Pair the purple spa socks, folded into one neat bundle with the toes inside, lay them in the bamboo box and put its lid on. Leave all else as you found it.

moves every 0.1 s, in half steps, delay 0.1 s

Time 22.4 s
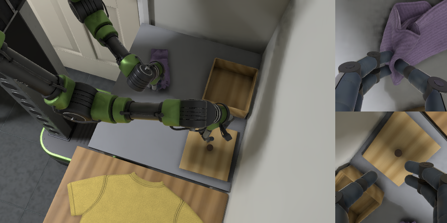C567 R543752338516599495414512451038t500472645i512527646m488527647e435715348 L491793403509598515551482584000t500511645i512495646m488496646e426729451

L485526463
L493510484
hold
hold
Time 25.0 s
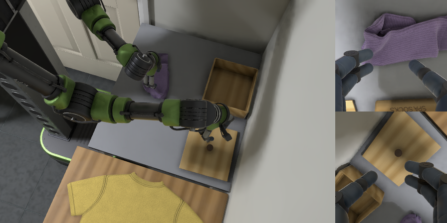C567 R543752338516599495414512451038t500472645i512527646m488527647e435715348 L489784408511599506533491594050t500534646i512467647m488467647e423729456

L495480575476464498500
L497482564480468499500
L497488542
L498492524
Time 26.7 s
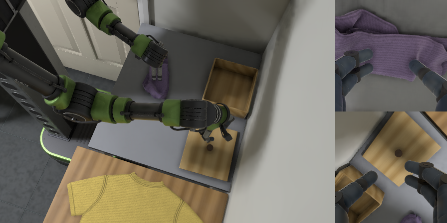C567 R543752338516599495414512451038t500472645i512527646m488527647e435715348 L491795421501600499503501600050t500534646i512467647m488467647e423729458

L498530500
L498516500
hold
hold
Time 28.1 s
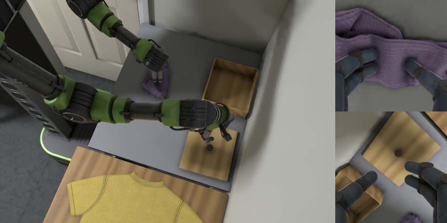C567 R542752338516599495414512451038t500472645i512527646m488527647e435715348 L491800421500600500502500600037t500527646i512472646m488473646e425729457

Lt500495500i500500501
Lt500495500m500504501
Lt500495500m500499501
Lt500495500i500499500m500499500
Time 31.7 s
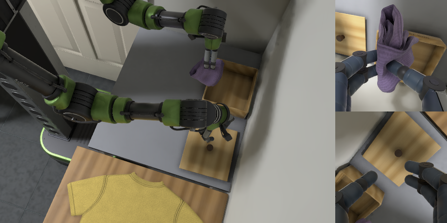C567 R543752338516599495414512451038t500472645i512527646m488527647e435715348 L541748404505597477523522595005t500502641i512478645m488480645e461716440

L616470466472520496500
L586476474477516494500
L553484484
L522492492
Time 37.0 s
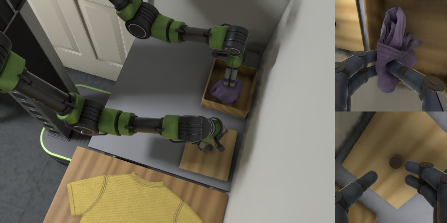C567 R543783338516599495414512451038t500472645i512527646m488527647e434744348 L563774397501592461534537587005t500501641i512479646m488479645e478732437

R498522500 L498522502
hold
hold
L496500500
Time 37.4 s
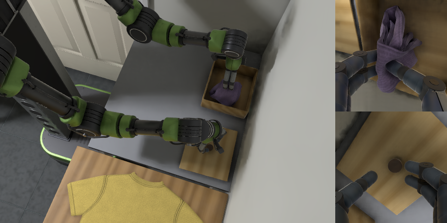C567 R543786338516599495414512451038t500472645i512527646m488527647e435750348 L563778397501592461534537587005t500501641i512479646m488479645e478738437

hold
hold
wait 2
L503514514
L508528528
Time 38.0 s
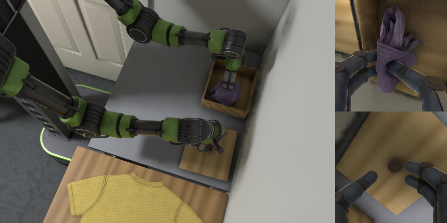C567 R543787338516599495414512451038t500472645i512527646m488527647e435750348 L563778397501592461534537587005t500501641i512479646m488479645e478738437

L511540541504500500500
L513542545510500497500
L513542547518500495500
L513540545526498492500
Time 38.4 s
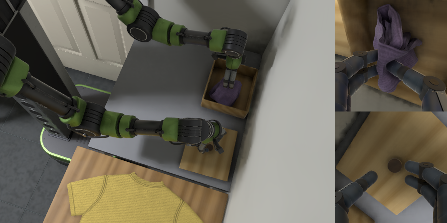C567 R543787338516599495414512451038t500472645i512527646m488527647e435750348 L564782401501592461533536587005t500501641i512479646m488479645e478739439

L511540541531496490500
L509538537535494487500
L506538530533496488500
L506536522529496490500
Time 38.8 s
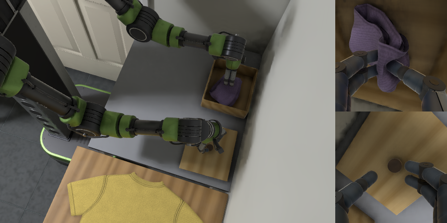C567 R543787338516599495414512451038t500472645i512527646m488527647e435750348 L567790409506597476533521592005t500501641i512479646m488480645e478740438

L501526512520498493500
Li500517494
Lt500483490
hold
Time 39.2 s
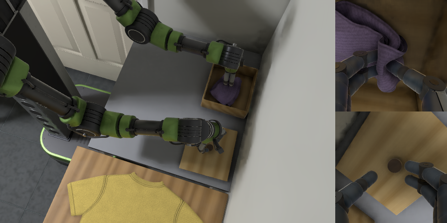C567 R543787338516599495414512451038t500472645i512527646m488527647e435750348 L568794412510599488532508594005t500502641i512479646m488480645e477740437

hold
Lt500483490
L496498498t500492495i500512496m500511497
L496496496t500511502i500503499m500502500
L496494494t500524504i500496501m500495501
L496492494t500525503i500494501m500493501
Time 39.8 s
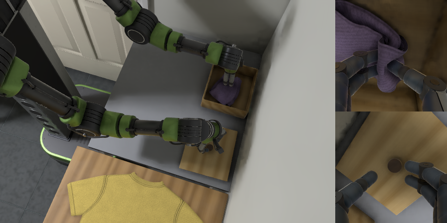C567 R543787338516599495414512451038t500472645i512527646m488527647e435750348 L568795412511599489532507594006t500503642i512479646m488480645e476740437

L496488494t500522502
L496486494t500509501
L498480496t500501500m500499500
L498454496502500500500t500499500i500501500
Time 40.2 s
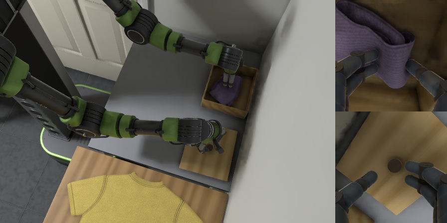C567 R543787338516599495414512451038t500472645i512527646m488527647e435750348 L567793411511599489532507594039t500530645i512474646m488474646e476740436

L496422498504498500500t500494498i500505499m500504499
L484396503504498496500t500490497i500508498m500508498
L467386512503498492500t500498500i500501500m500501500
R498504498503500510500 L432402531501498484500t500502501i500496501m500497501
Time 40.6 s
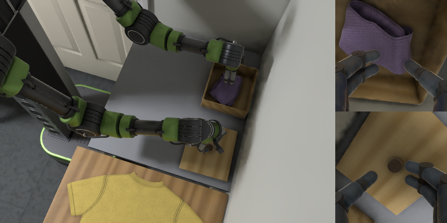C567 R543787338516599495414512451038t500472645i512527646m488527647e435750348 L567784411512599491532505595031t500525644i512478646m488477645e477739435

R500512498507500520500 L399424547498500478500
R502518496508500528500 L374446561496500472500
R500524498508500526500 L364456568496500470500
R500532498505500518500 L361460570494498470500
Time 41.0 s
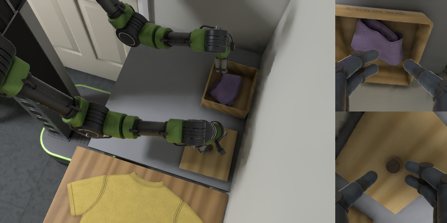C567 R543788338509600498413506451038t500472645i512527646m488527647e438748347 L555770416522597490532502595035t500527645i512474647m488474646e465749440

R498540498 L360462568494498470500
R498546498502500504500 L368464566494498472500
R498544498 L384468558496498476500
R498534500 L419478540497500484500
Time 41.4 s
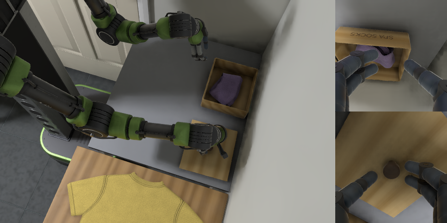C567 R543794337501600500413500451038t500472645i512527646m488527647e442745346 L535764427538592487531501595036t500527645i512474647m488474646e443760450

L454488523
L481496509500500496500
hold
hold
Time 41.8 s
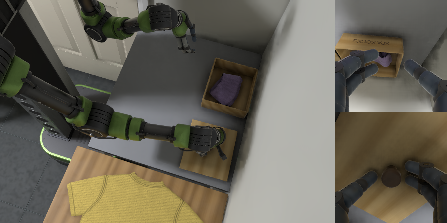C567 R543798337500600500413501451038t500472645i512527646m488527647e442745346 L525761432544588486531500595036t500527645i512474647m488474646e433763455

hold
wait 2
Rt500505500i500496500m500494499
Rm500494500
Rt500505500i500496500
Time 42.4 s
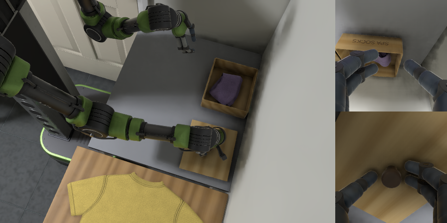C567 R543799337500600500413501451037t500472645i512527646m488526647e442745346 L525761432545588486531499595036t500527645i512474647m488474646e432763455

Rt500505500i500496500m500495500
Rt500505500i500496500m500495500
Rt500505500i500496500m500494500
Rt500505500i500496500m500495500
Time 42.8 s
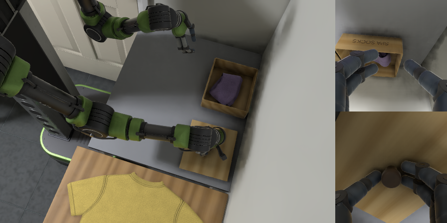C567 R543799337500600500413501451025t500479645i512522646m488519647e442745346 L525761432545588486531499595036t500527645i512474647m488474646e432763455

Rt500505500i500496500m500495500
Rt500502500i500496500m500495500
Rt500499500i500496500m500495500
Ri500496500m500495500
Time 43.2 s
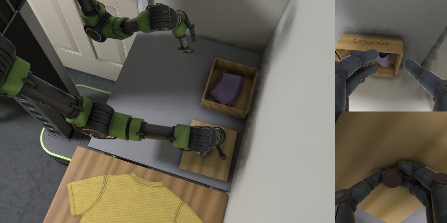C567 R543799337500600500413501451016t500483646i512518646m488514647e442745346 L525761432545588486531499595036t500527645i512474647m488474646e432763455

Ri500496500m500494500
Ri500496500m500499500
Ri500495500
Rt500502500i500499500m500498499
Rt500506498i500497498m500494498
Rt500510496i500494497m500491497
Ri500493497
Rm500492497 L498498500
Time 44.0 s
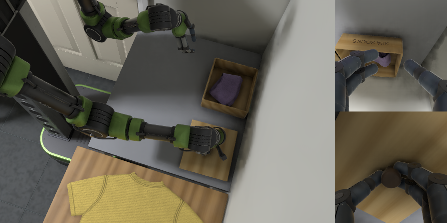C567 R543799337500600500413500451010t500484645i512512646m488508646e442745346 L525761432545588486531499595036t500527645i512474647m488474646e432763455

R498496500t500508497
R498492500m500492497
R498484500t500509497i500493498
R498468500
R498442500i500493497
R500418506i500492497m500491497
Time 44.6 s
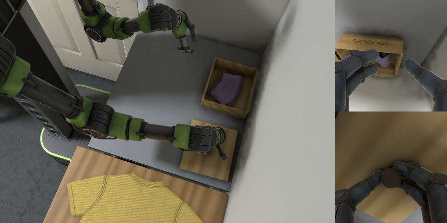C567 R543798337500600500413500451009t500484645i512512646m488508646e442745346 L525761432545588486531499595036t500527645i512474647m488474646e432763455

R505400518
R513396541
R523400569
R531418596500500498500
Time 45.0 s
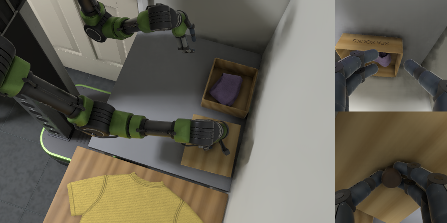C567 R543784339501600500413501451009t500484645i512512646m488508647e444744346 L525761432545588486531499595036t500527645i512474647m488474646e432763455

R538446618502502496500
R543470631
R546486639504502496500
R548490641504502494500
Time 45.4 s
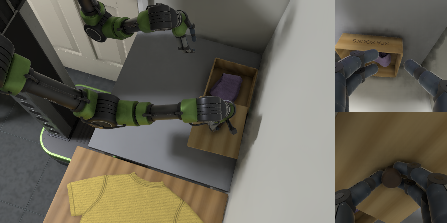C567 R549774356502600501413502451009t500484645i512512646m488508647e449740353 L525761432545588486531499595036t500527645i512474647m488474646e432763455

R548494641503504492500
R546494639503504492500
R546494639503504492500
R541496627504502494500
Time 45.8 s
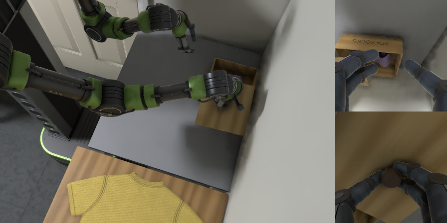C567 R558774377505600502412505453009t500484645i512512646m488507647e454734362 L525761432545588486531499595036t500527645i512474647m488474646e432763455

R536500610504502494500
R528510586
R521520569
R513528547
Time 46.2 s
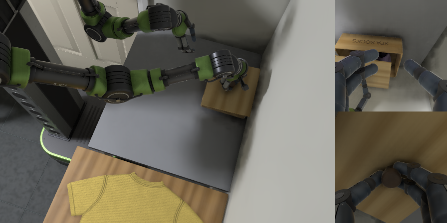C567 R564774396507600504412508454009t500484645i512512646m488507647e459727370 L525761432545588486531499595036t500527645i512474647m488474646e432763455

R506526528
R499522510
R492516499
R488514495
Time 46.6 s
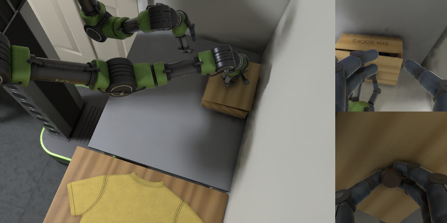C567 R567779402508600504412509454009t500484645i512512646m488507647e462723374 L525761432545588486531500595036t500527645i512474647m488474646e432763455

R490512495
R494512496
R498516498
R498516498t500510496i500494498m500493496
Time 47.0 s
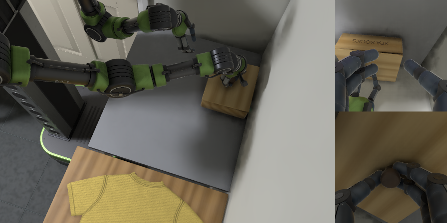C567 R566781402508600504412509454009t500483645i512511646m488507647e461725373 L525761432545588486531500595036t500527645i512474647m488474646e432763455

hold
R498502498
hold
hold
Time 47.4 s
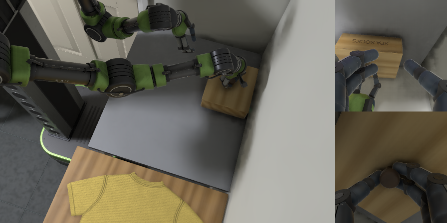C567 R566783402508600504411509454009t500482646i512510645m488506646e461724373 L525761432545588486531500595036t500527645i512474647m488474646e432763455

hold
R498502498t500506498i500498499m500497499
Rt500499500i500499500m500499500
Rt500498500i500501500m500501500
Rt500497500i500503500m500503500
Rt500497500i500505500m500505500
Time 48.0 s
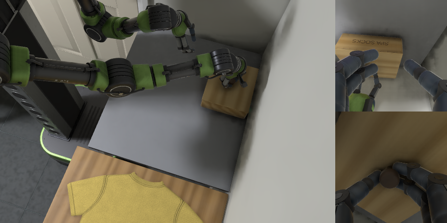C567 R566783402508600504411509454012t500480646i512511645m488506645e461724373 L525761432545588486531499595036t500527645i512474647m488474646e432763455

Rt500493500i500511501m500515501
R498500498t500487500i500521502m500521501
Rt500491500i500523502m500526501
Ri500522501m500527500
Ri500518501m500522500
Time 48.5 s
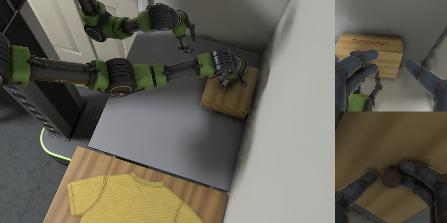C567 R566783402508600504412509454036t500469646i512524645m488522645e461724373 L525761432545588486531500595036t500527645i512474647m488474646e432763455

Ri500514501m500516500
hold
Ri500507502m500505501
Ri500505502m500501502
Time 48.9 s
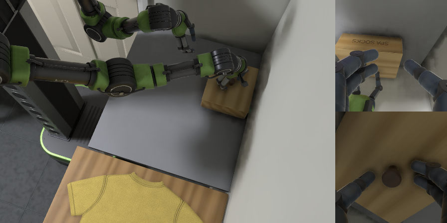C567 R566782402508600504412509454053t500468646i512536645m488541645e461724373 L525761432545588486531500595036t500527645i512474647m488474646e432763455

Ri500503502m500498502
Ri500502502m500496502
Ri500501502m500494502
Ri500500501m500493501
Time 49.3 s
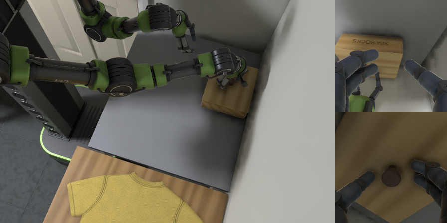C567 R566782402508600504412509454052t500468646i512535647m488540646e462723374 L525761432545588486531499595036t500527645i512474647m488474646e432763455

Ri500500501m500492501
Ri500500501m500490500
Ri500499500m500489500
Ri500499500m500489500
Ri500498500m500495500
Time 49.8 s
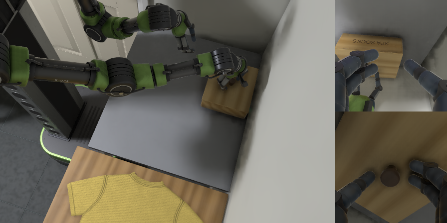C567 R566782402507600504411508454047t500468646i512534647m488532647e462723373 L525761432545588486531499595036t500527645i512474647m488474646e433763455

Ri500497500m500500499
Ri500496500m500502499
R496506500i500496500m500503499
R498488500i500495501m500502500
R498460500
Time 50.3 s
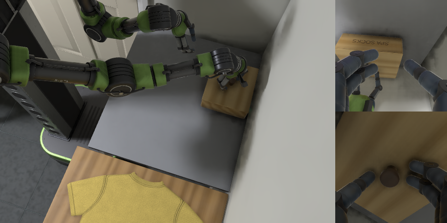C567 R566782401508600503411508454046t500468646i512533646m488529646e461723374 L525761432545588486531499595036t500527645i512474647m488474646e433763455

R494428496i500495500
R481402491i500499499
R456406479500500494500
R425428461497500490500i500502500
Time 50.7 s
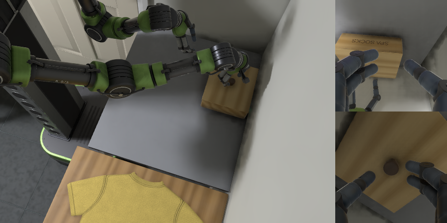C567 R565772401508600504412509454044t500468646i512528647m488530646e460725373 L525761432545588486531500595036t500527645i512474647m488474646e433763455

R396452445495500486500
R377470437495500484500
R375478437495500486500
R386482442495500488500
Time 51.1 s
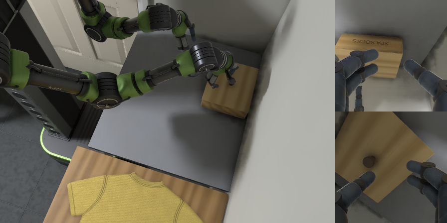C567 R550764393516599502413515454044t500468646i512530647m488530646e448739370 L525761432545588486531500595036t500527645i512474647m488474646e432763455

R411486454495500490500
R444492472
hold
R490500495
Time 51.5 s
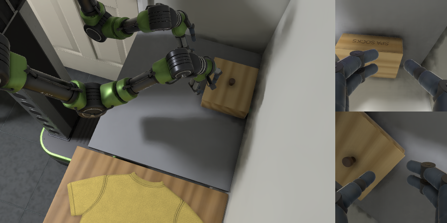C567 R537762387522598500414519454044t500468646i512530647m488530646e435750366 L525761432545588486531500595036t500527645i512474647m488474646e433763455

hold
hold
hold
hold
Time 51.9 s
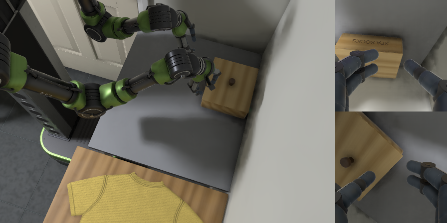C567 R537762387521598500413519454044t500468646i512530647m488530646e434751366 L525761432545588486531499595036t500527645i512474647m488474646e433763455

hold
hold
R498498498
hold
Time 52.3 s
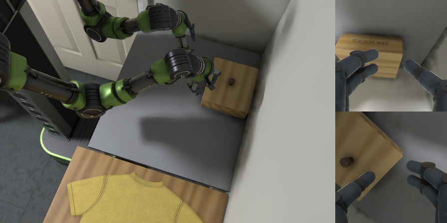C567 R537762387521598500413519454044t500468646i512530647m488530646e434751366 L525761432545588486531499595036t500527645i512474647m488474646e433763455

hold
hold
hold
hold
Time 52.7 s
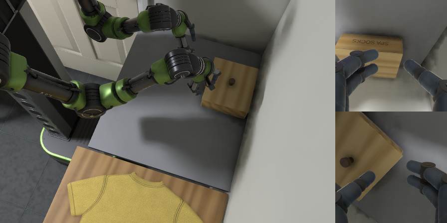C567 R537762387521598500413519454044t500468646i512530647m488530646e434751366 L525761432545588486531499595036t500527645i512474647m488474646e433763455

done
